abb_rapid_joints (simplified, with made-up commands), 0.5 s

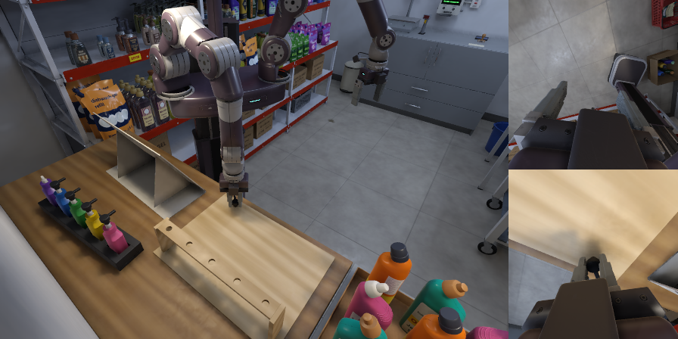R joints -22 44 51 85 43 0 0, 341 -75 39, 0 0 -100, -36 -93 0, 24. L joints 60 17 22 106 0 35 -60, 240 500 294, 0 0 -100, 0 -100 0, 94. Torso joints 903. Base. Camera 1009 -269 762, -72 29 -64, 37 93 1
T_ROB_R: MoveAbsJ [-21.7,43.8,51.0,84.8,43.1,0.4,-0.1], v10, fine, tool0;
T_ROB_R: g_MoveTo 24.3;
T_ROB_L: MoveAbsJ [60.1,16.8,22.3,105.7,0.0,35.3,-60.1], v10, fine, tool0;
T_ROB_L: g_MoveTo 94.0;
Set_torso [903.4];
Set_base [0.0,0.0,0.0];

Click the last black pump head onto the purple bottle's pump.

T_ROB_R: MoveAbsJ [-1.5,33.9,39.4,106.7,32.3,0.0,-8.1], v300, fine, tool0;
T_ROB_R: g_MoveTo 0.0;
Set_base [-0.1,-0.1,0.0];
